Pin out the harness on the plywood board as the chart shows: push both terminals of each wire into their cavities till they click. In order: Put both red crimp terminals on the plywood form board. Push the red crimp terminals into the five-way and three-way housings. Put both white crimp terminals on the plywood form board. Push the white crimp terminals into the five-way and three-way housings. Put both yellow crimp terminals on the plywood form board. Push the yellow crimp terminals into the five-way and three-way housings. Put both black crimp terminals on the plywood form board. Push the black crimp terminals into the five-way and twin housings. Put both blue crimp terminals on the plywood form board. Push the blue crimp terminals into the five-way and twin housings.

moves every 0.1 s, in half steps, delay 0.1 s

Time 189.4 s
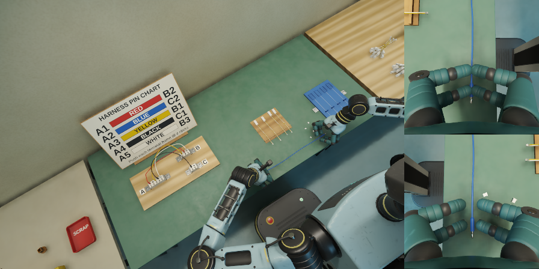C566 R605764349455585472447500585014t519485609i519515609m481514608r481486608e699699338 L539759309546585527551500414000t519506609i519493609m481493609r481507609e482702226

hold
R501496497500500500500t500505500i500495500m500495500r500505500
Rt500505500i500495500m500495500r500505500
Rt500505500i500495500m500495500r500505500
Rt500505500i500495500m500495500r500505500
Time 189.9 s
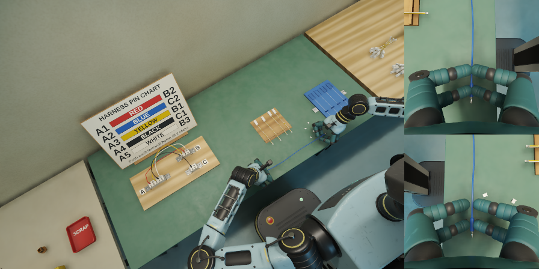C566 R605764349456585472447501585002t519491609i519509609m481509609r481491609e699699338 L539759310546585527551500414000t519506609i519493609m481493609r481507609e482702226

Rt500501499i500497499m500498499r500502499
Rt500501499i500498498m500498498r500502498
hold
R501492497500494500500t500501499 L501496497500506500500
R501484497500488500500 L501492497500512500500
